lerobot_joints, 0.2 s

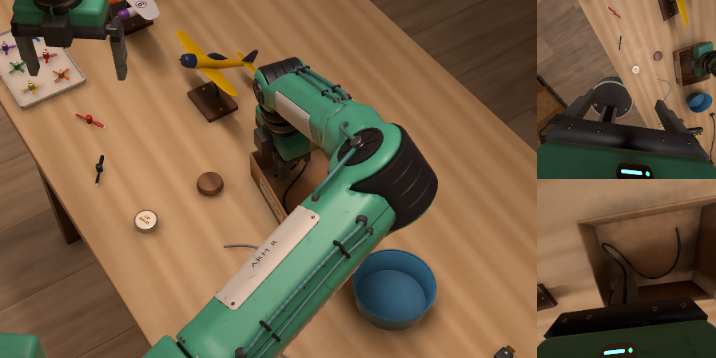R joints -66 139 41 82 115 -61 -94, 668 -375 40, 1 0 -100, -86 -50 -1, 3. L joints 122 0 -96 68 121 -97 68, 569 -103 364, 0 0 -100, 0 -100 0, 110. Torso joints 550. Camera -232 -430 1173, 61 5 -79, 7 -100 -1
{"right_j1.pos": -66.2, "right_j2.pos": 138.6, "right_j3.pos": 40.6, "right_j4.pos": 82.1, "right_j5.pos": 114.7, "right_j6.pos": -61.1, "right_j7.pos": -93.6, "right_grip.pos": 3, "left_j1.pos": 121.9, "left_j2.pos": 0.4, "left_j3.pos": -95.7, "left_j4.pos": 68.1, "left_j5.pos": 121.5, "left_j6.pos": -97.0, "left_j7.pos": 68.0, "left_grip.pos": 100, "t1.pos": 550.0}

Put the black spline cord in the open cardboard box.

{"right_j1.pos": -66.0, "right_j2.pos": 140.4, "right_j3.pos": 37.0, "right_j4.pos": 81.8, "right_j5.pos": 117.0, "right_j6.pos": -57.9, "right_j7.pos": -94.5, "right_grip.pos": 0, "left_j1.pos": 121.9, "left_j2.pos": 0.3, "left_j3.pos": -95.7, "left_j4.pos": 68.0, "left_j5.pos": 121.5, "left_j6.pos": -97.1, "left_j7.pos": 68.0, "left_grip.pos": 100, "t1.pos": 549.0}
